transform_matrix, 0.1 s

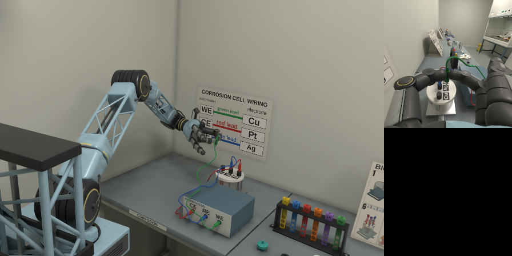R 821 -123 1044, -24 -96 -12, -97 24 0, 2, tips 0 -15 158, 30 103 173, 0 10 160, -30 99 175. Base. Camera -601 -666 1597, 86 40 -31, 44 -90 5
matrix: -0.024 -0.970 -0.241 0.821 -0.113 0.242 -0.964 -0.123 0.993 0.004 -0.115 1.044; gripper: 0.002; thumb: 0.000 -0.015 0.158; index: 0.030 0.103 0.173; middle: 0.000 0.010 0.160; ring: -0.030 0.099 0.175
base: 0.000 0.000 0.000

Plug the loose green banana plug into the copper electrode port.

matrix: -0.001 -0.975 -0.222 0.836 -0.007 0.222 -0.975 -0.144 1.000 0.000 -0.007 1.002; gripper: 0.000; thumb: 0.000 0.003 0.145; index: 0.030 0.107 0.170; middle: 0.000 -0.020 0.138
